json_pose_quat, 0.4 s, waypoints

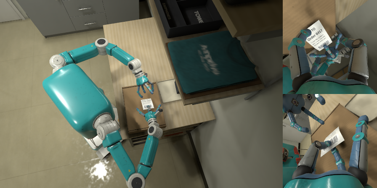R 327 -302 128, 47 76 -45, -24 -38 -89, 0, tips 0 -4 122, 85 0 118, 0 5 122, -76 0 121. L 385 -233 171, -16 -80 -58, 98 -19 -1, 75, tips 0 40 123, 65 0 123, 0 -48 123, -98 0 106. Base. Camera 41 -544 1226, 27 29 -92, 74 -67 0
{"right": {"position": [0.327, -0.302, 0.128], "rotation": [0.504, -0.820, 0.231, -0.142], "gripper": 0.000, "thumb": [0.000, -0.004, 0.122], "index": [0.085, 0.000, 0.118], "middle": [0.000, 0.005, 0.122], "ring": [-0.076, 0.000, 0.121]}, "left": {"position": [0.385, -0.233, 0.171], "rotation": [0.288, 0.684, 0.568, -0.355], "gripper": 0.075, "thumb": [0.000, 0.040, 0.123], "index": [0.065, 0.000, 0.123], "middle": [0.000, -0.048, 0.123], "ring": [-0.098, 0.000, 0.106]}, "base": [0.000, 0.000, 0.000]}

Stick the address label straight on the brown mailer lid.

{"right": {"position": [0.327, -0.303, 0.117], "rotation": [0.503, -0.821, 0.232, -0.141], "thumb": [0.000, 0.005, 0.116], "index": [0.085, 0.000, 0.117], "middle": [0.000, -0.015, 0.108], "ring": [-0.077, 0.000, 0.122]}, "left": {"position": [0.370, -0.251, 0.163], "rotation": [0.274, 0.719, 0.512, -0.382], "gripper": 0.076, "index": [0.064, 0.000, 0.123], "middle": [0.000, -0.049, 0.123]}, "base": [0.000, 0.000, 0.001]}
